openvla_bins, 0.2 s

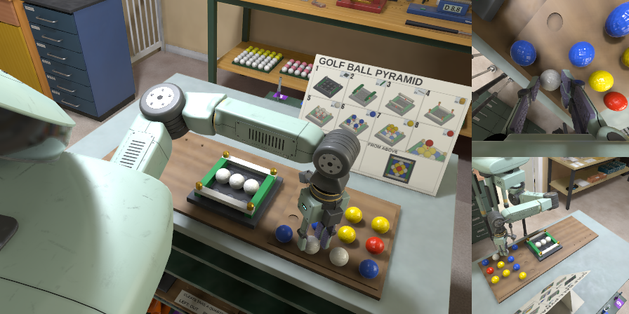R 169 182 810, -4 77 64, 94 -19 29, 38. Base. Camera 703, 4 -77 -64

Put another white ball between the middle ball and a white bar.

127 122 124 128 128 128 60 128 128 128
